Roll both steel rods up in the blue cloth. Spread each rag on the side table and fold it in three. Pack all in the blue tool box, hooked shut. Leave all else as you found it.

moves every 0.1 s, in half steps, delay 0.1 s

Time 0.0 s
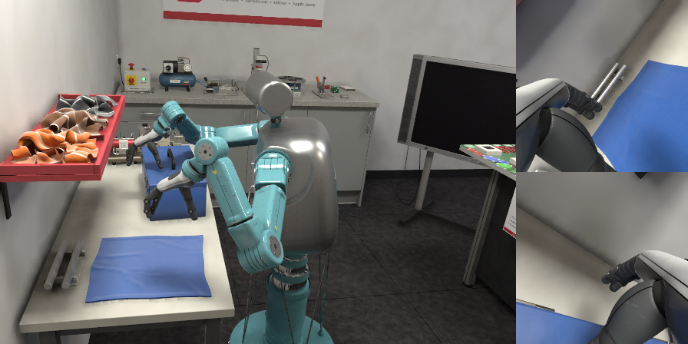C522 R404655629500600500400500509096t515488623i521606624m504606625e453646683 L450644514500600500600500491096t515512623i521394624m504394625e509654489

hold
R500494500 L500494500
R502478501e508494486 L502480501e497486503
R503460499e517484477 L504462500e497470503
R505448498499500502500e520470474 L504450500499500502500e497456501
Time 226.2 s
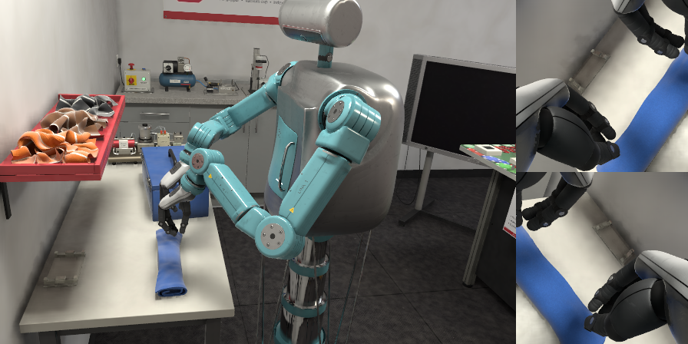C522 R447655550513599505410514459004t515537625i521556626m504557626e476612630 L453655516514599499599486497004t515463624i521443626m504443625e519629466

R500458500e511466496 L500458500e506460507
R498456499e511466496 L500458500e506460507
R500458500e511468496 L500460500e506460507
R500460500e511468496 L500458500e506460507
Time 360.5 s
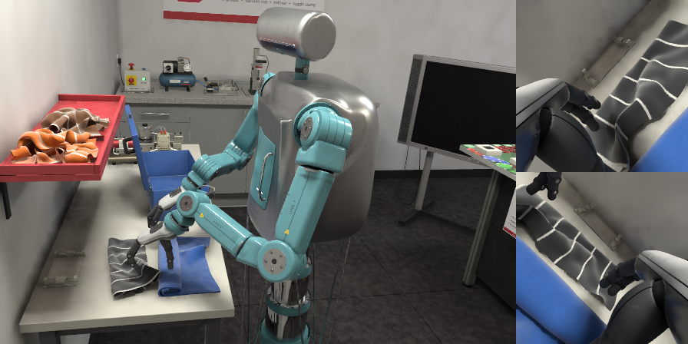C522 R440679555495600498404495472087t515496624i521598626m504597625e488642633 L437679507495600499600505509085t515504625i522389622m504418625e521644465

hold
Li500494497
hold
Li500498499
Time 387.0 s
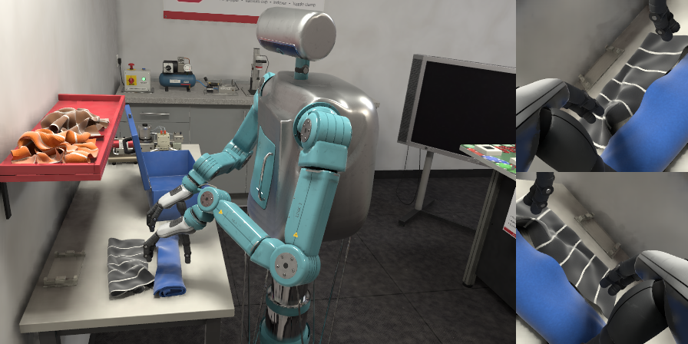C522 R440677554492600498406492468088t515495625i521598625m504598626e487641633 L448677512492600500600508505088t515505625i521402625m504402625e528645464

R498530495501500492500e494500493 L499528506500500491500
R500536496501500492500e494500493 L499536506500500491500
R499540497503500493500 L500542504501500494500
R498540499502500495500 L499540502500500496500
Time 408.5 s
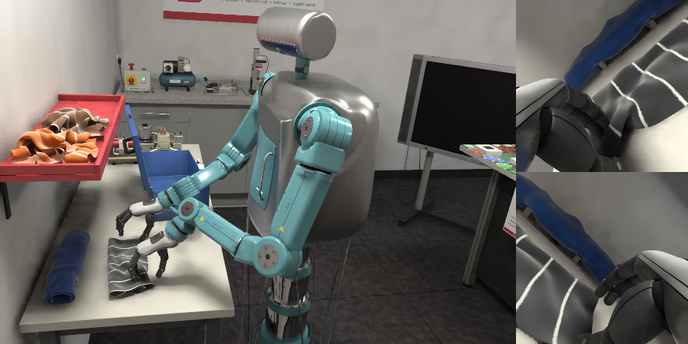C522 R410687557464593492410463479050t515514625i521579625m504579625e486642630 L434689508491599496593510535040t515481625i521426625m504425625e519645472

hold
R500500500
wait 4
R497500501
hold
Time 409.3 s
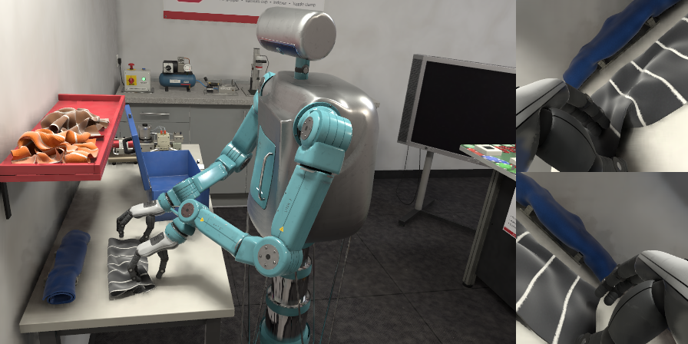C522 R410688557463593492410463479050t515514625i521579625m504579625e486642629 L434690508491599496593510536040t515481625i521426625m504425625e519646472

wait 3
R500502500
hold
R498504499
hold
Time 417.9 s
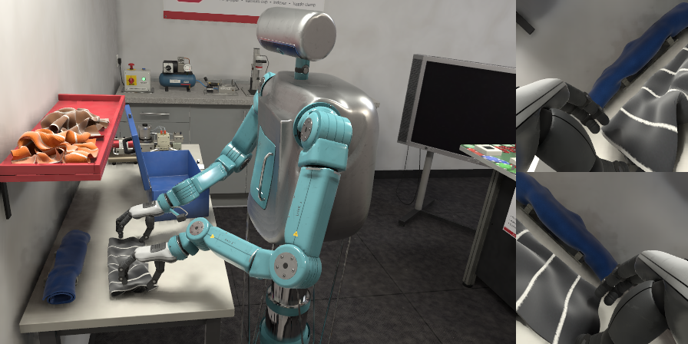C522 R409689557464593492410463479050t515514624i521579625m504579625e486642629 L430686495464593494592536515049t515485624i522421625m504421625e528642457

L496508518
L497504512
L499502506
L499500502
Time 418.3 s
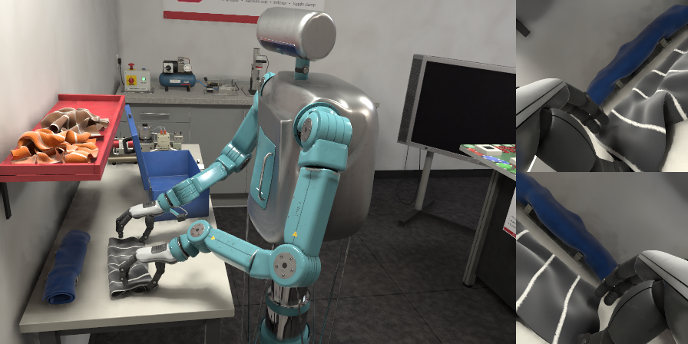C522 R409689557464593492410463479050t515514625i521579625m504579625e486642629 L430688498463593494592537515049t515485624i522421625m504421625e528643459

hold
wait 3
L500502500
R500504500 L500504500
L500504500
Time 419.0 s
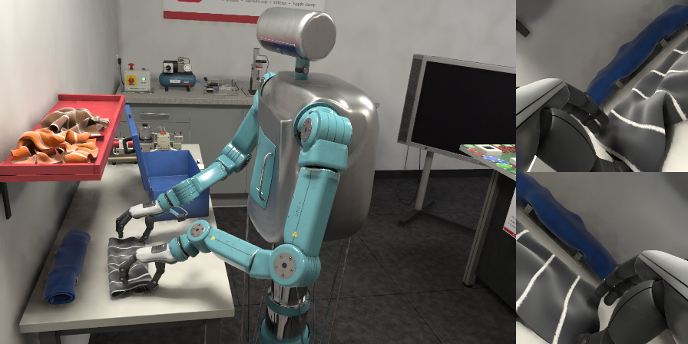C522 R409689557464593492410463479050t515514625i521579625m504579625e486642629 L430688498463593494592537515049t515485624i522421625m504421625e528643460

L500504500
Rt501498500 L500506500
L500506500
hold
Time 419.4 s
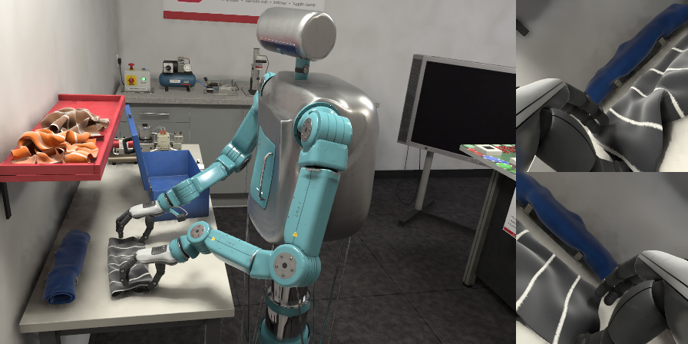C522 R410689557464593492410463479050t515515625i521579625m504579625e486642629 L430689498463593494592537515049t515485624i522421625m504421625e528643460

hold
R500506500 Lt500501500
R504504502 L504504500
R512504503 L512504499t499502500
R518504504t500497500 L520504500
R524504504 L527504499t499503501
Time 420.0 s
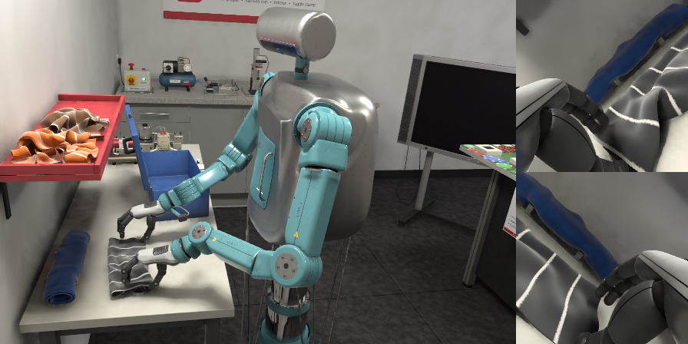C522 R411689557464593492410463479049t516516624i521579625m504579625e487643629 L431689498463593494592537515048t515484624i522421625m504421625e529643460

R529504504 L533504499t500504501
R533504506t500496500 L536504498
R538504508t500495500 L540506498t500505500
R540504509 L545506498t500506500
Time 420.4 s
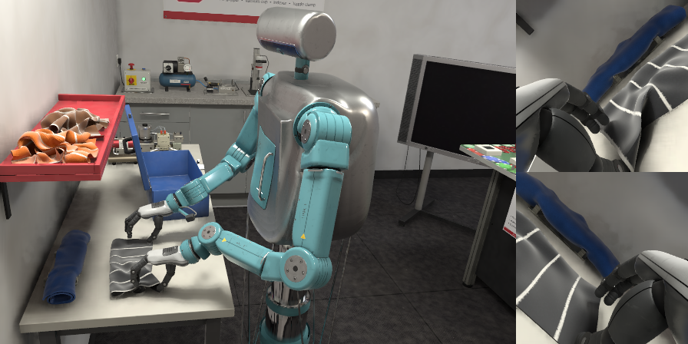C522 R417689558464593492410463479048t516516624i521579625m504579625e490643632 L438689498463593495592537515047t515483624i522421625m504421625e534643458

R541504507t500495500 L546506499
R541504507t500494500 L545504498
R541504507 L545506498t499507500
R541506507 L543506501
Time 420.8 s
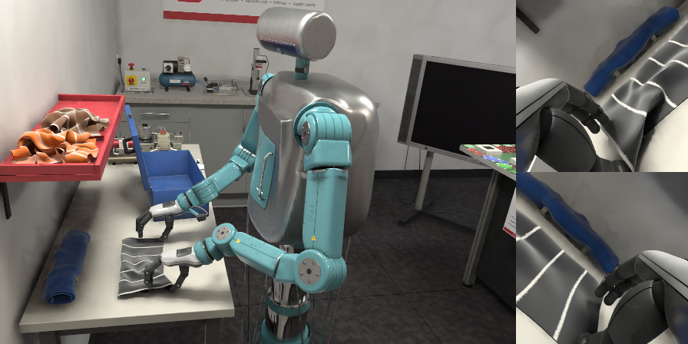C522 R425689560464593492410463479049t516515624i521579625m504579625e496644635 L447689498463593495592537515048t515484624i522421625m504421625e541643456

R540506509t499495500 L544506504
R540504509 L543506506t499507501
R538504508t499494501 L541504507t499507501
R534506506 L534506506t500508501
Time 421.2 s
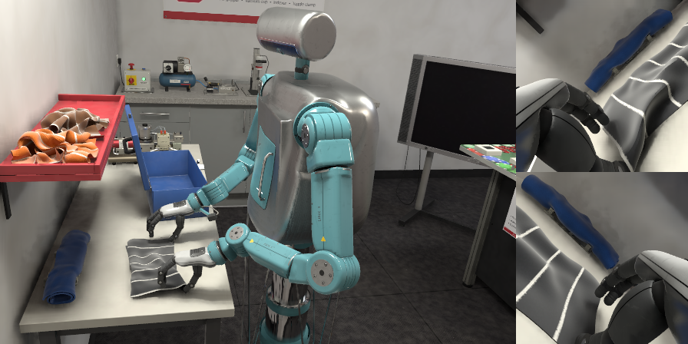C522 R433689562464593492410463479050t515515624i521579625m504579625e502644638 L456689499463593495592537515049t515485624i522421625m504421625e548642455

R530506507 L531506505
R522506505 L524506504t500507500
R512506503
Rt499493500
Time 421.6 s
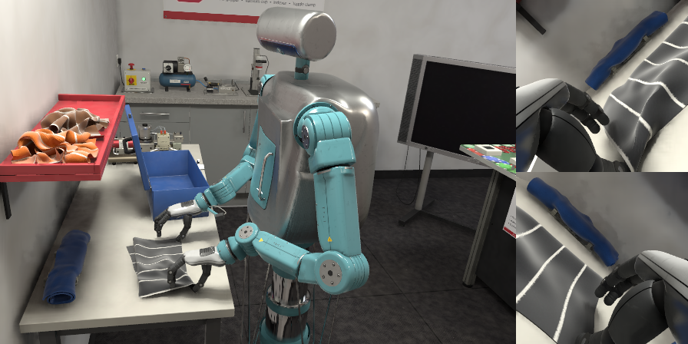C522 R438689562464593492410463479049t515515624i521579625m504579625e506644640 L461689500463593494592537515050t515486625i522421625m504421625e553641455

R502506501
hold
L503506499
R500506500502500496500t500492500 L506506496
R500506500501500492500t500492501 L508504492501502498500
R498506499502502486500 L508500491500502496500
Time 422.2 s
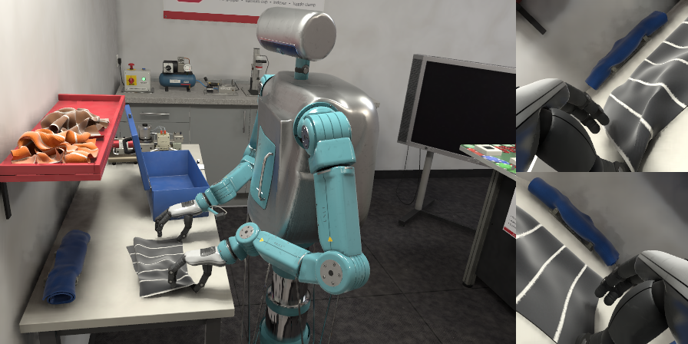C522 R439689562465593492409464479049t515515624i521579625m504579625e506644640 L461689500463593494592537515050t515486625i522421625m504421625e554641455

R498508499503502484500 L506494487501500494500
R496508498505500483500 L500486489500500489500
R496510498504500480500 L496480494502500486500t499498499
R496510498504500480500t501495499 L495478498504500482500t500495500
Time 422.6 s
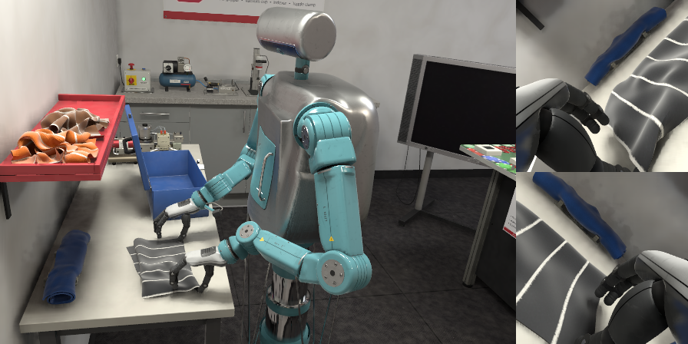C522 R439689562475597494406474479052t515513625i521579625m504579625e502644638 L463687497468595495594532514056t515492625i522421625m504421625e553639452

R498510499504500480500t501496499 L492482503503500479500t500495500
R496510498505500483500t501497499 L489486510503502479500
R496508498504500486500t501498500 L488488517502502481500t500498500
R498506499503500488500t501500500 L487492519503502484500
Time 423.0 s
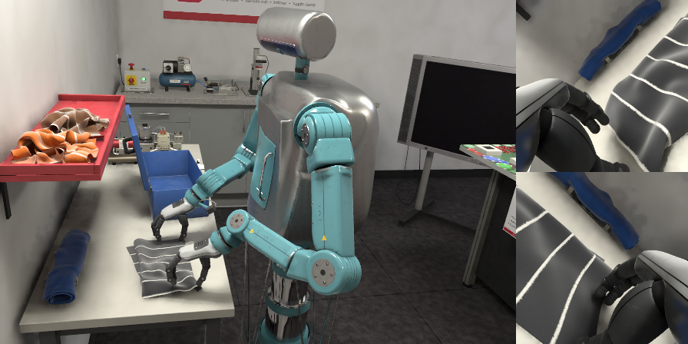C522 R438691562489599498403489478054t515511624i521579625m504579625e498644636 L462684498482598497597518515051t515487625i522421625m504421625e547640451

R500506500502500490500 L487496519502502486500
R500504500501500494500t501501500 L492498514502502490500
Rt501501500 L495498511501502494500
Rt500502501
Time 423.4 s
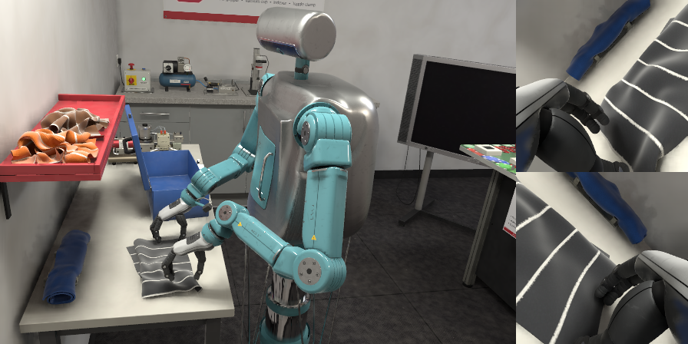C522 R438692562496600499403496478053t515511624i521579625m504579625e496644635 L460683502492600499599508513050t515486625i522421625m504421625e540641454

R498502499500500500500
Rt500502501
Rt500503500
R500502500 L497502501500498500500
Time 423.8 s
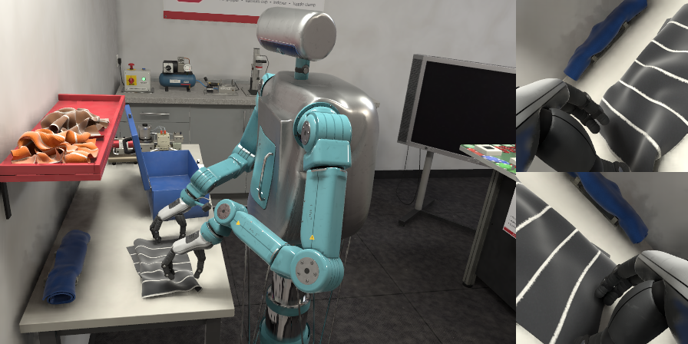C522 R438692562497600500403497478053t515512625i521579625m504579625e495644635 L460682502493600499599507513050t515486625i522421625m504421625e539642454

R501498498t501504500 L495506507
R501492498499498502500 L492508509501496498500
R502488496499494502500e490494507 L490514513502494496500
R504490495500494500500t500500499 L490518513502492496500
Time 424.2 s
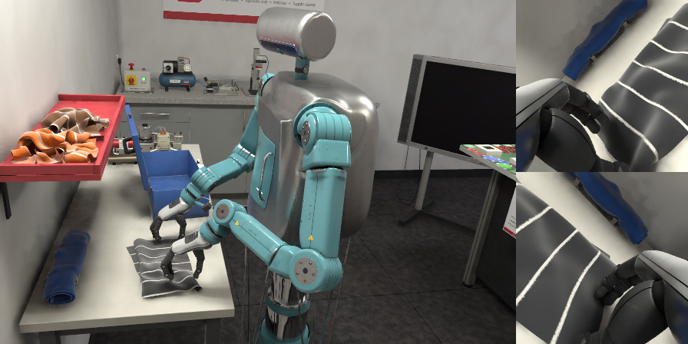C522 R438691562497600499403497477049t515515625i521579625m504579625e495644635 L459683504494600499599506514050t515486625i522421625m504421625e539643456

R504494495500492500500 L493522510502492496500e489506515
R504498495500492500500t499499500 L496524505501492498500
R504504495500492500500 L497524501500494500500
R504508495500494500500 L500520500500496500500
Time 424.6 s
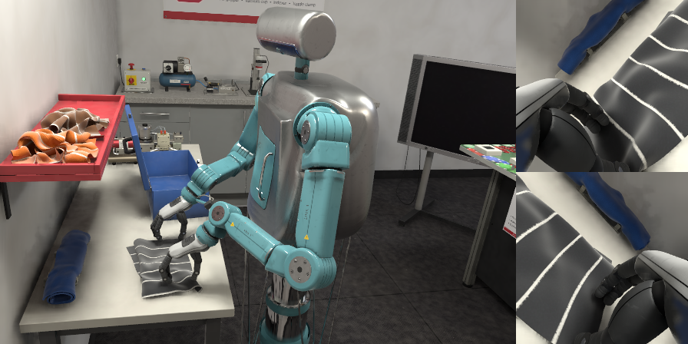C522 R439690561497600499404496472049t515515624i521579625m504579625e494643636 L457688506496600500598504520050t515486625i522421625m504421625e537644460

R503510497500494500500 L502514501
L500510500500498500500
hold
R500502500
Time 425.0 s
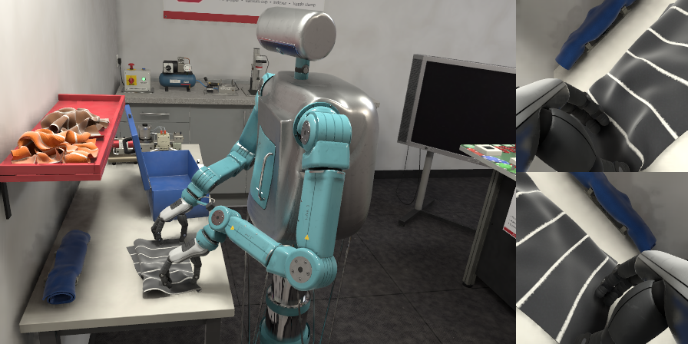C522 R440691560497600499405496468050t515515625i521579625m504579625e494643637 L457691506496600500597504522050t515486625i522421625m504421625e537645461

hold
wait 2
R500502500 L500502500
R500504500 L500504500
R500506500
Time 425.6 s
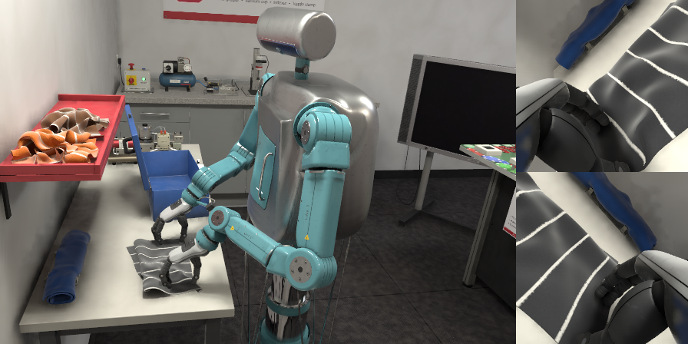C522 R440691560497600499405496468050t515515625i521579625m504579625e494643636 L457691506496600500597504523050t515486625i522421625m504421625e537645461

R500508500 L500504500
R500506500 L500506500
hold
Rt501500499
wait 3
Rt501501501i500499500m500498500 Lt500498500i500502500m500501500
Rt501505501i500495500m500495500 Lt500495500i500505500m500505500
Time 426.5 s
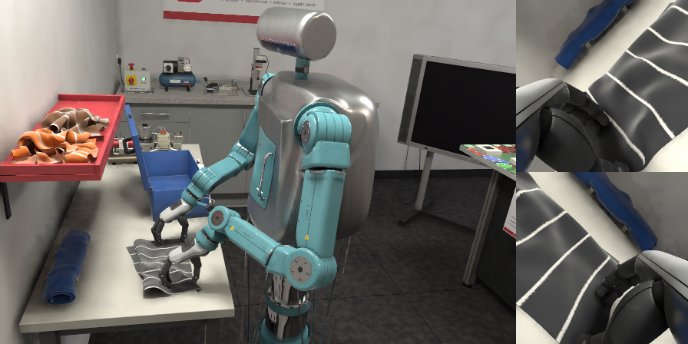C522 R440692560497600499405497468050t514514624i521579625m504579625e494643636 L457691506496600500597504523050t515486624i522421625m504421625e537645461

hold
R498506499i500495500m500495500 L499504497i500505500m500505500
Rt500505500i500495500m500495500 Lt500495500i500505500m500505500
Ri500495500m500495500 L496504498i500505500m500505500
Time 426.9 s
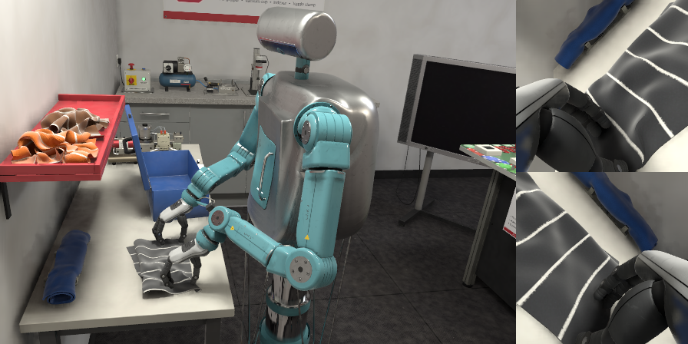C522 R440692560497600499405497468042t515517624i521574625m504574625e494643636 L457691506496600500597504523041t515483624i521426625m504426625e537645461

R497506501t501505500i500495500m500495500 Lt500496500i500505500m500505500
Rt501505500i500495500m500495500 L498506499t501495500i500504500m500505500
Rt501505500i500495500m500495500 Lt501495500i500504500m500505500
Rt500505500i500495500m500495500 L498504499t501495500i500505500m500505500
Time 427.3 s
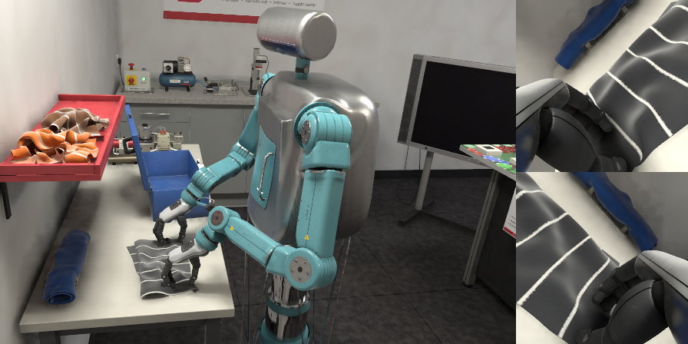C522 R440692560497600499405497468032t515520625i521568625m504568625e494643636 L457691506496600500597504523032t514479624i521432625m504432625e537645461

Rt500505500i500495500m500495500 Lt501495500m500505500
R497504501t500506500i500495500m500495500 L496506498t500495500i500505500m500505500
R497506501t500506500i500495500m500495500 Lt500495500i500505500m500505500
Rt500506500i500495500m500495500 Lt500495500i500505500m500505500
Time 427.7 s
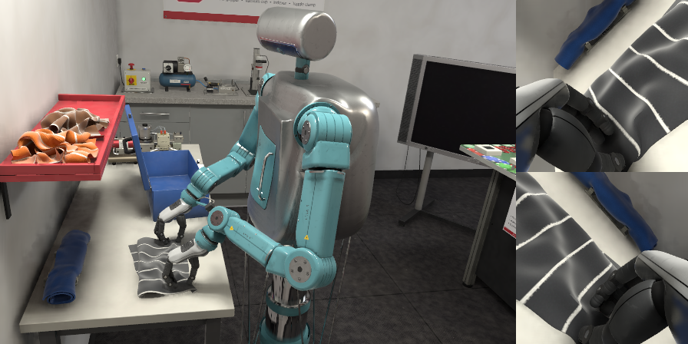C522 R440692560497600499405497468022t515525625i521562625m504562625e493643636 L457691506496600500597504522022t515475625i521438625m504438625e537645461

Rt500506500i500495500m500495500 Lt500494500i500505500m500505500
Rt500507500i500495500m500495500 L499504497t500494500i500505500m500505500
Rt501508500i500494500m500495500 Lt500494500i500505500m500505500
Rt501508499i500494500m500495500 Lt500494500i500505500m500505500
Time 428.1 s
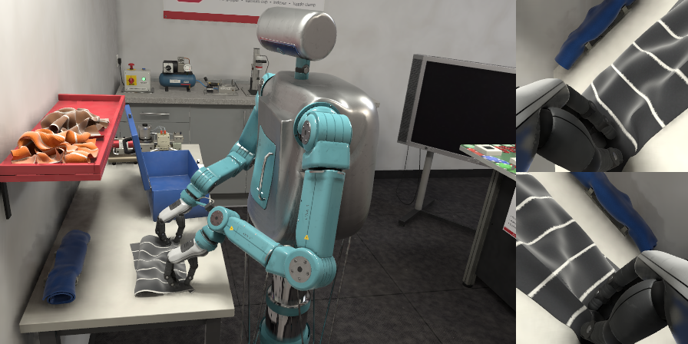C522 R439692560497600499405497468011t515530625i521556626m504556625e493643636 L457691506496600500597504522010t515469625i521444626m504444625e537645461

Rt500507500i500494500m500495500 Lt500494500i500505500m500505500
Rt500507500i500494499m500495500 Lt500494500i500506500m500505500
Rt500506500i500494499m500494500 Lt500494500i500506499m500505500
R500506500500500500500t500504499i500497499m500498499 Lt500494500m500504500
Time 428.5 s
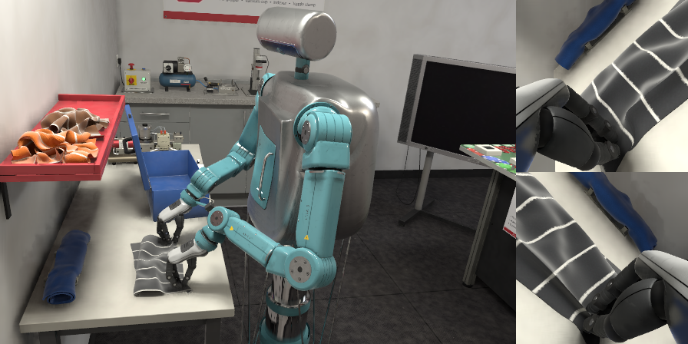C522 R439691560497600499405496468001t515535626i522551626m504551626e493643636 L457691506496600500597504522000t515462625i522449626m504450626e537645461

R499502502t501511497i499492497m500496498 L498500499t500494500
R499494502t502518494i498488495m500495497 L496492498t500492499
R497478503499502502500t503524491i497484493m501492496 L493478497499502502500i499503499
R494462504498504504500t503524491 L488462497t501491497i499507498m500503499
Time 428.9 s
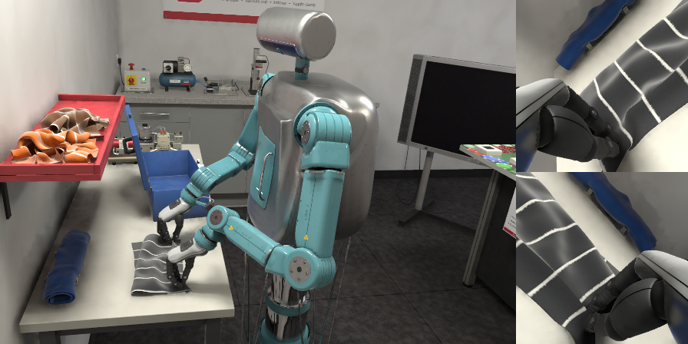C522 R439690560497600499405497468000t514536625i522550625m504550626e493643636 L456690505496600500597504522000t515460626i522450626m504452626e537645461

R494454504498504504500 L486454496499504502500t502485494i498511496m500505497
R492456503498502504500 L486454496499504502500t503479490i497515493m501508495
R494462504499502502500 L489464495499502502500t503478490i497515493
R497472503499502502500 L491474496499502502500t501500500i498499500m500496500
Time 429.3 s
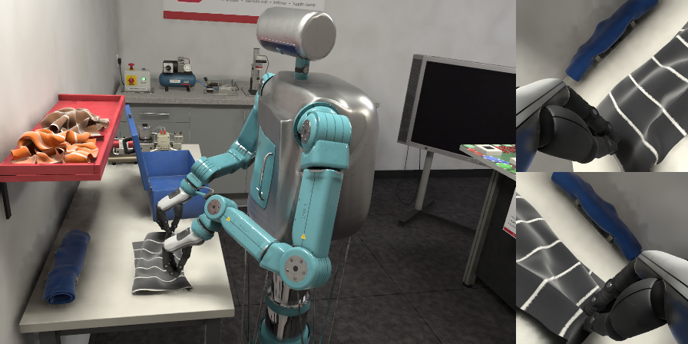C522 R438681561494600498405493470000t515536625i524548625m505550626e492642637 L454681504494600499598506520000t515457624i524452625m504454625e534644460

R497482501 L496484498
L498492499t501496499i497502499m500498499
Lt502488496i498508497m500502498
Lt502485495i499510496m500504498
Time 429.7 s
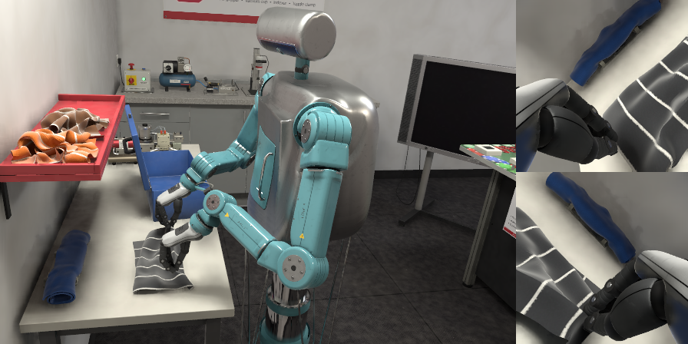C522 R437678561493600497405493471000t515536625i524548625m505550626e492642637 L453678504494600499598506519000t514458625i521449626m504450625e532644459

Lt502485494m500504498
Lt502488495i499509496
Lt502490496i499508497m501502499
Lt503489496m501503499
Lt503486495i499510496m501504498
Lt502488495m500504498
Lt502489496i498509496m500503498
Li499508497
L501504503500498500500t502499498i499499499m500495500
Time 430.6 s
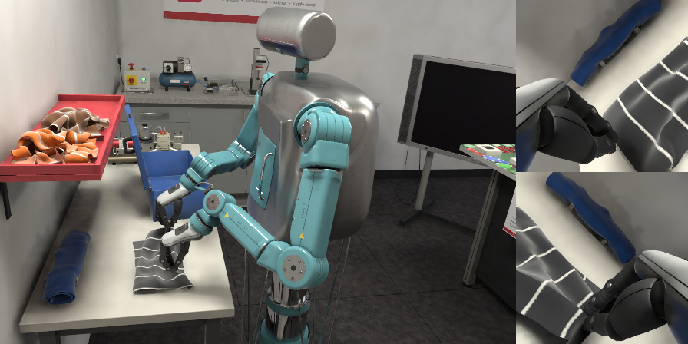C522 R437678561493600497405493471000t515536625i524548625m505550626e492642637 L453678504494600499598506519000t514456624i521449626m504451625e532644459

L499508506t501517501i500486501m500485501
L500512509499496497500t502525501i500477500m499476501
L500516511499494497500t501528501i500476500m500480501
L500520511501492498500t500518500i500483499m500485500
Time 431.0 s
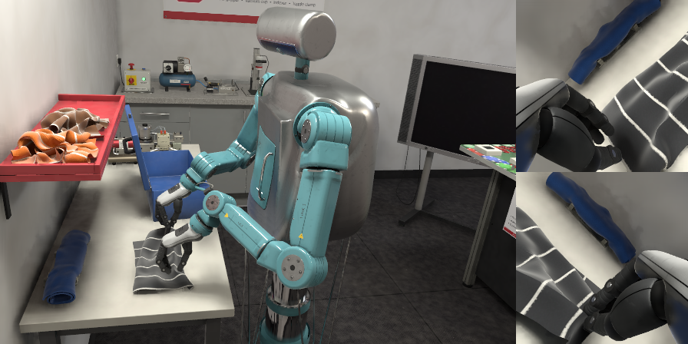C522 R437678561493600497405493471000t515536625i524548625m505550626e492642637 L453680505495600498598505521024t515473625i521433626m504433626e532644461

L500524509502492496500m501491500
L502524505502494496500
L501524503501496498500
L501524503500496500500e499500502
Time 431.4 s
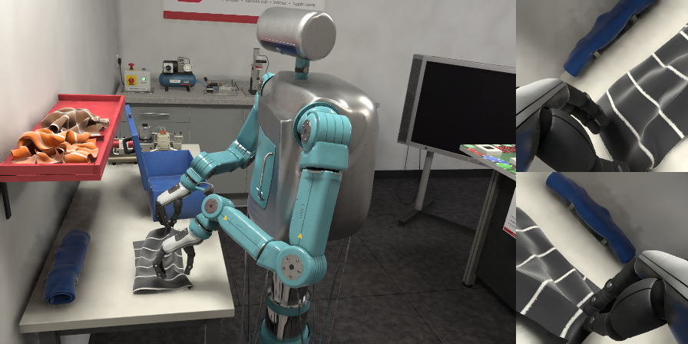C522 R437678561493600497405493471000t515536625i524548625m505550626e492642637 L453685507497600499596503526049t515486625i521421625m504421626e532646464

L499524502e499500502
L500522500501498498500
L500518500501498498500
L500512500
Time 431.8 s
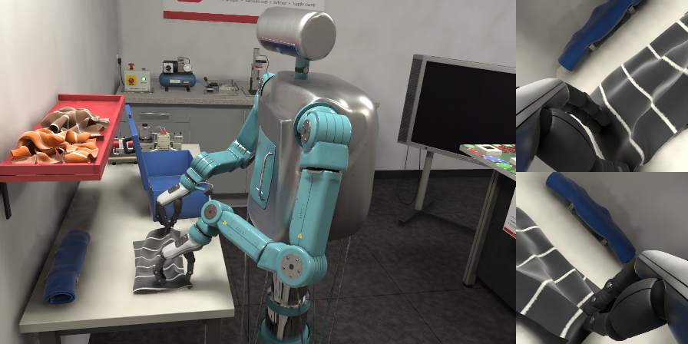C522 R437678561493600497405493471000t515536625i524548625m505550626e492642637 L453690507498600499596502528050t515486625i521421625m504421626e532646465

L500508500500498500500
L500504500
hold
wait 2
L500504500
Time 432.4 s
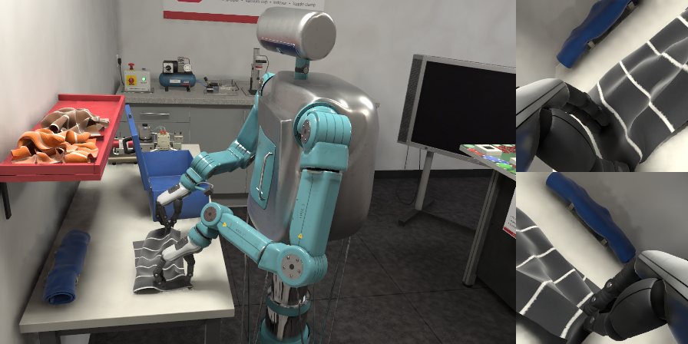C522 R437678561493600497405493471000t515536625i524548625m505550626e492642637 L453691507498600499596502529050t515486625i521421625m504421626e533646466

L500506500
L500506500
L500506500
L500508500
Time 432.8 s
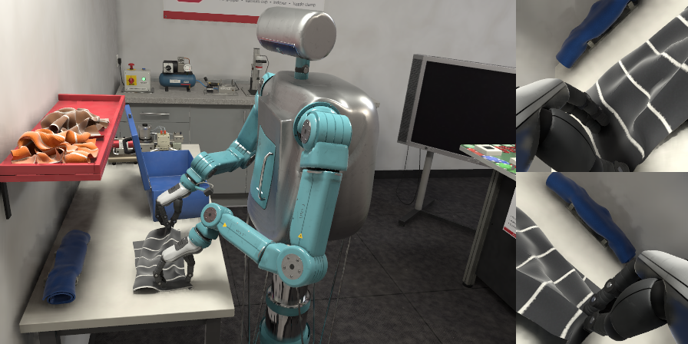C522 R437678561493600497405493471000t515536625i524548625m505550626e492642637 L453692507498600499596502529050t514486624i521421625m504421626e533646466

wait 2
Lt501498500m500501499
L501506498t501494500i500505500m500505500
hold
Li500505500m500505500
Lt501495500i500504500m500505500
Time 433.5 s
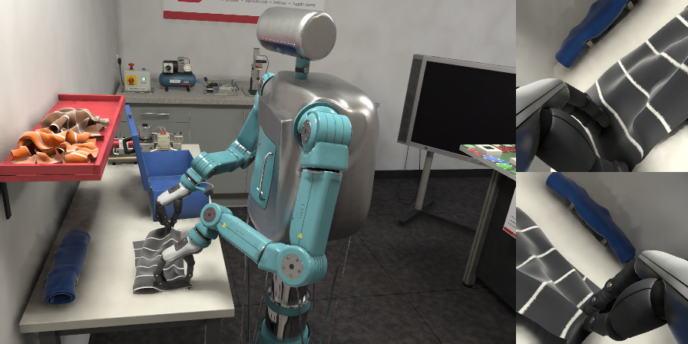C522 R437678561493600497405493471000t515536625i524548625m505550626e492642637 L453692508498600499596502529044t514484624i521425625m504425625e533647466

Li500504500m500505500
L499506497t501495500i500504500m500505500
Li500504500m500505500
L499508497t500495500i500504500m500505500
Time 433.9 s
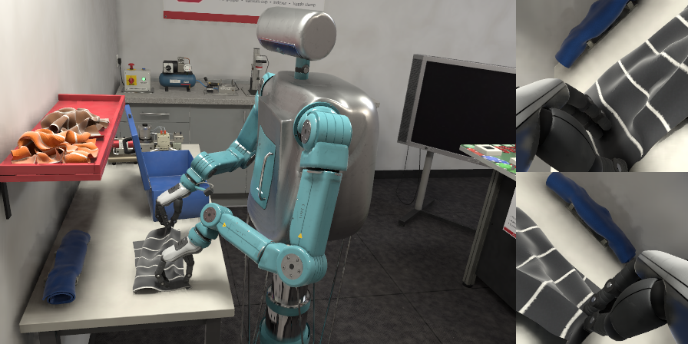C522 R437678561493600497405493471000t515536625i524548625m505550626e492642637 L453692508498600499596502529037t515481624i521429625m504430625e533647466

Lt500495500i500504500m500505500
L499506497t500495500i500504500m500505500
Lt501494500i500504500m500505500
Lt501494500i500504500m500505500
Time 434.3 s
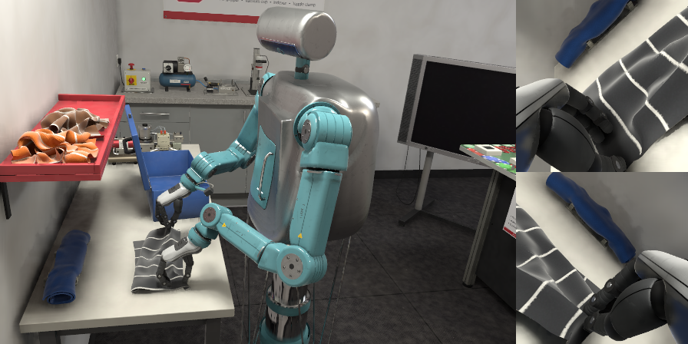C522 R437678561493600497405493471000t515536625i524548625m505550626e492642637 L453692507498600500596502529028t514478625i521434625m504436625e533646466

Lt501494500i500504500m500505500
Lt501494500i500504500m500505500
Lt500494500i500505500m500505500
Lt500494500i500505500m500505500
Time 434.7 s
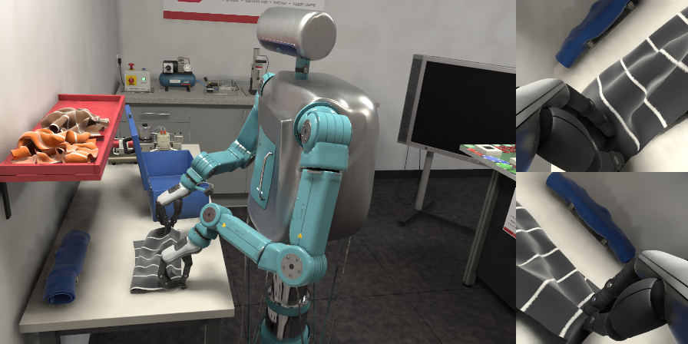C522 R437678561493600497405493471000t515536625i524548625m505550626e492642637 L452692507498600499596502529017t515473625i521439625m504442626e532646466

Lt500494500i500505500m500505500
Lt501494500i500505500m500506500
Lt501493500i500505500m500506500
Lt501493500i500505500m500506500
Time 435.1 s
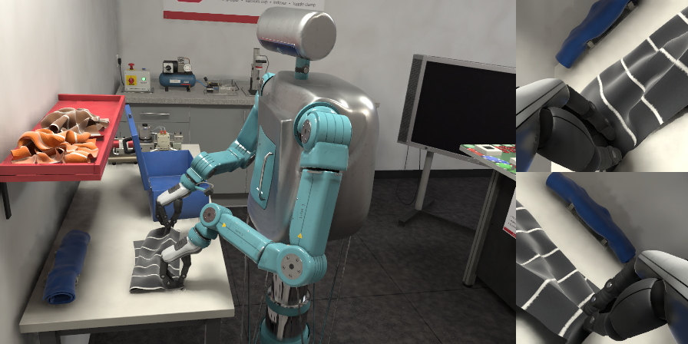C522 R437678561493600497405493471000t515536625i524548625m505550626e492642637 L452691507498600499596502529006t514468625i521445625m504448626e533646466

Lt501497499i500506499m500503499
L501508498i500506499m500501499
Lt501490498i500503499m500504498
Lt501483496i499505498m500506498
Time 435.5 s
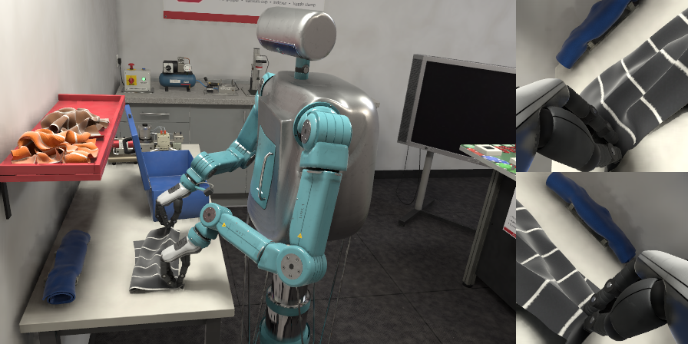C522 R437678561493600497405493471000t515536625i524548625m505550626e492642637 L452691507498600499596502529001t515467625i521451625m504451626e532646466

Lt502477493i499509496m500508496
Lt502478491i499510495m501507496
Lt503481492
hold
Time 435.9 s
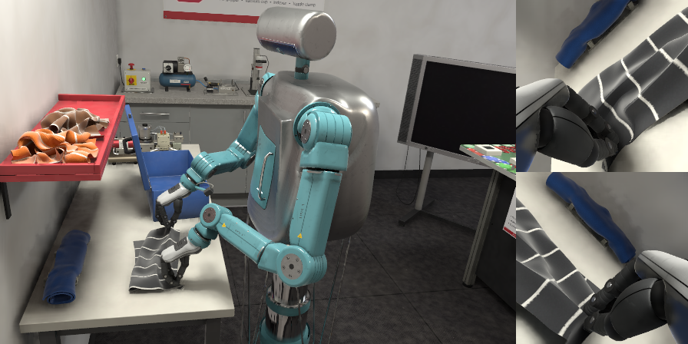C522 R437678561493600497405493471000t515536625i524548625m505550626e492642637 L452692507498600499596502529000t514458624i522452625m504456624e533647466

hold
L500500500t502483493
L500494500500502500500
L496482498
